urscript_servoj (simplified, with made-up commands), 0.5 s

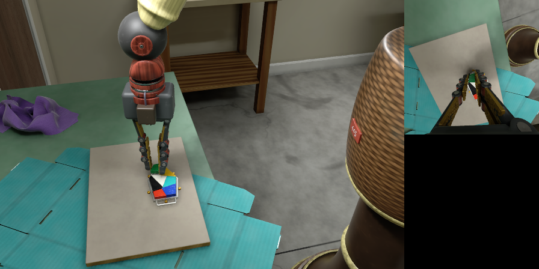R joints -7 36 37 76 1 30 -84, 636 78 54, 0 1 -100, -100 0 0, 17. Torso joints 386. Camera 516 671 584, 3 -79 -61, -100 -4 0
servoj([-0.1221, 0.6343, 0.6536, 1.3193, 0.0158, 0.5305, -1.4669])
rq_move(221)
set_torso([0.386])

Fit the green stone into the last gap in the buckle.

servoj([-0.1269, 0.6421, 0.6564, 1.3157, 0.0158, 0.5231, -1.4619])
rq_move(228)
